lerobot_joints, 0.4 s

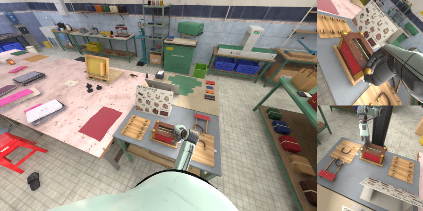R joints 4 1 116 21 -86 -32, 537 58 159, 1 0 -100, 84 54 0, 30, tips 19 31 149, 31 80 150, 8 81 149, -14 48 80. Torso joints 767. Base. Head 23 46. Camera 104 32 940, 64 27 -72, 39 -92 0
{"j1.pos": 3.8, "j2.pos": 0.7, "j3.pos": 116.4, "j4.pos": 21.1, "j5.pos": -85.9, "j6.pos": -32.4, "grip.pos": 26, "thumb_x.pos": 19.2, "thumb_y.pos": 31.4, "thumb_z.pos": 148.7, "index_x.pos": 31.2, "index_y.pos": 80.3, "index_z.pos": 149.9, "middle_x.pos": 8.2, "middle_y.pos": 80.8, "middle_z.pos": 149.4, "ring_x.pos": -13.6, "ring_y.pos": 48.1, "ring_z.pos": 79.6, "t1.pos": 766.5, "forward.pos": 0.0, "left.pos": 0.0, "turn_left.pos": 0.0, "pan.pos": 23.0, "tilt.pos": 45.7}

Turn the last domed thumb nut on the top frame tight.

{"j1.pos": 8.4, "j2.pos": 10.9, "j3.pos": 103.6, "j4.pos": 37.5, "j5.pos": -103.1, "j6.pos": -66.5, "grip.pos": 26, "thumb_x.pos": 19.4, "thumb_y.pos": 30.7, "thumb_z.pos": 148.7, "index_x.pos": 31.2, "index_y.pos": 80.3, "index_z.pos": 149.8, "middle_x.pos": 8.2, "middle_y.pos": 80.9, "middle_z.pos": 149.3, "ring_x.pos": -13.6, "ring_y.pos": 48.2, "ring_z.pos": 79.3, "t1.pos": 766.5, "forward.pos": -0.2, "left.pos": 0.0, "turn_left.pos": 0.0, "pan.pos": 22.9, "tilt.pos": 45.7}
